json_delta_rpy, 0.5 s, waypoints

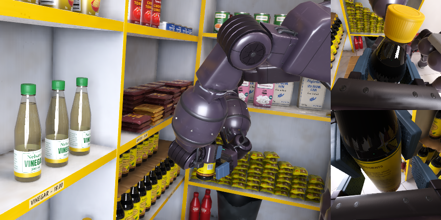R 628 211 640, 46 86 -24, 88 -47 1, 94. L 626 205 697, -22 -96 -16, -97 22 0, 54. Camera 443 1261 1012, 30 -94 -18, -95 -32 8

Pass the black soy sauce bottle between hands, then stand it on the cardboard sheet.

{"right": {"position": {"x": 5.0, "y": 10.2, "z": 0.0}, "rotation": {"roll": 0.2, "pitch": 0.9, "yaw": -0.3}}, "left": {"position": {"x": -0.6, "y": 0.0, "z": 1.7}, "grip": 0.47}}
